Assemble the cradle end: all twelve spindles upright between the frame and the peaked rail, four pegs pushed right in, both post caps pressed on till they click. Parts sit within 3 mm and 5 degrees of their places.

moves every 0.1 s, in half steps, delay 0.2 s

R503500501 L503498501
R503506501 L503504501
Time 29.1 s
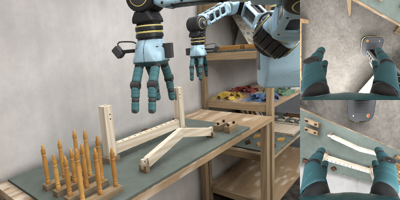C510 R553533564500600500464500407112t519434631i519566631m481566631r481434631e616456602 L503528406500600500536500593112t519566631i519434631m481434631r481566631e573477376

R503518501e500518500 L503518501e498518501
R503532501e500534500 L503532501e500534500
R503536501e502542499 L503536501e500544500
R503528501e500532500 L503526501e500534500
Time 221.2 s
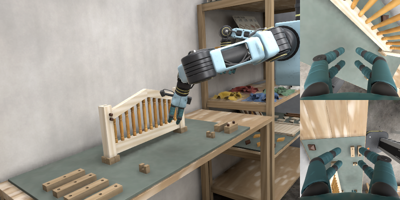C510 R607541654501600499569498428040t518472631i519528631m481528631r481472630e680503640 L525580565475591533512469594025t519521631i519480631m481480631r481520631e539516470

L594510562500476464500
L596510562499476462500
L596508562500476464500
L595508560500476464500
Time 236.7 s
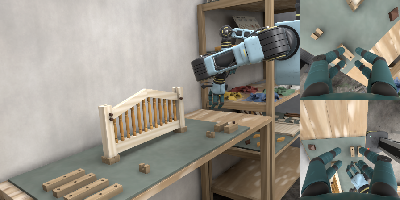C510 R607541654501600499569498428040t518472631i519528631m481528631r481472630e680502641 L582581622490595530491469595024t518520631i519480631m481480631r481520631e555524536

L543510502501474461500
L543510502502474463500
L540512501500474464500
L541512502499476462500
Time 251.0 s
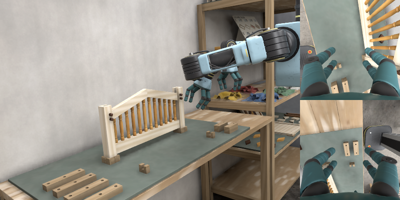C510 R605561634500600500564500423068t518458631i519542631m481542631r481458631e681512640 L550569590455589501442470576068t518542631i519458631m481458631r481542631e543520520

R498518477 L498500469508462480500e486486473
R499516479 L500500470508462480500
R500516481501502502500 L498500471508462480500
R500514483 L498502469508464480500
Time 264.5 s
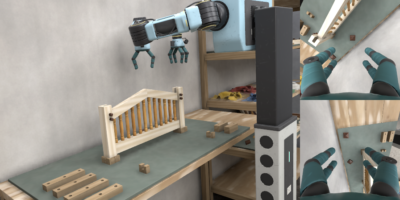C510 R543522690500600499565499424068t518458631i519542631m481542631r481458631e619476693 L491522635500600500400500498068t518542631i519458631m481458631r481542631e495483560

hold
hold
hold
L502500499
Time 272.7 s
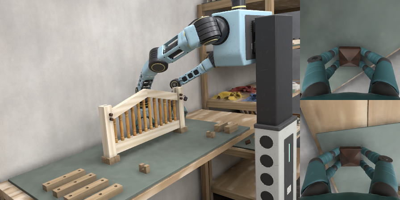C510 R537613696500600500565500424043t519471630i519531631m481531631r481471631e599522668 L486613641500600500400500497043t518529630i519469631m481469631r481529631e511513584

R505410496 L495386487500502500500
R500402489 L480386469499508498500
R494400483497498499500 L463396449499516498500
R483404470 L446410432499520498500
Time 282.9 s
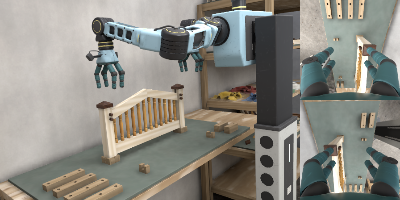C510 R553531625500600500573500431076t518454631i519546631m481546631r481454631e601488683 L460531526500600500427500569076t519546632i519454631m481454631r481546631e523497487

done
